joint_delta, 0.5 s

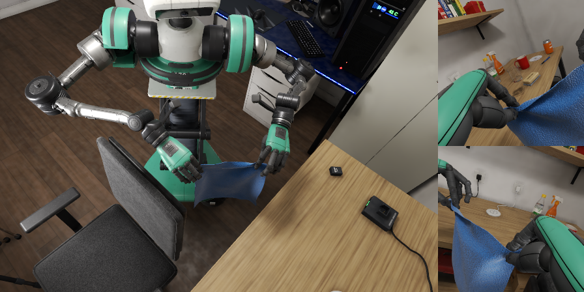R joints 78 43 -75 118 -130 40 -122, 482 66 1046, 10 54 -84, 79 47 40, 0, tips 10 46 124, 20 51 126, 3 59 126, -12 60 121, -28 64 109. L joints -14 61 26 136 59 -45 30, 468 253 1052, 42 -34 -84, -87 10 -48, 8, tips 12 -43 124, 21 -50 126, 4 -81 125, -12 -59 121, -28 -75 109. Torso joints 262. Camera 891 50 1758, -57 9 -82, 4 100 9

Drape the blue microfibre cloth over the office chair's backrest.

R522743517648793480328500t507519493i500485494m501494498l500501500 L859511106486415492573492t505479491i499514494m500500500r500500500l500501500
